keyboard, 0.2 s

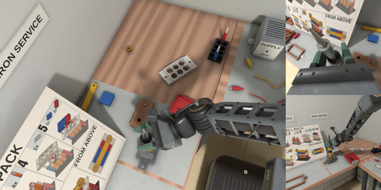R -54 653 160, -87 46 -18, -20 0 98, 44. Camera 828, -7 91 41, 100 8 0

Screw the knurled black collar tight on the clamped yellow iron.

> d1 r1 s4 q21
